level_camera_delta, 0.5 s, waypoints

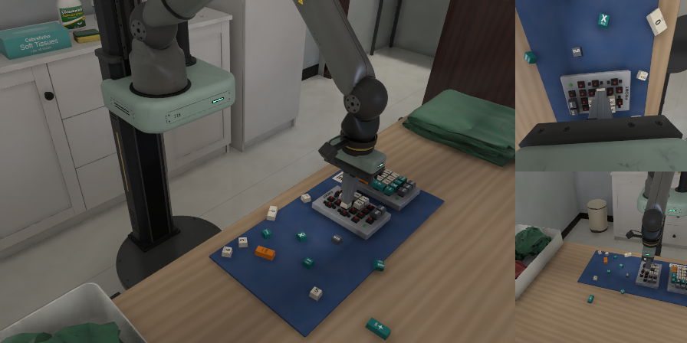R 202 540 691, 0 100 0, -71 0 71, 0. Base. Camera 596, 1 57 82, 100 -2 0

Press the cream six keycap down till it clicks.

R500522500500500500501 B500500500
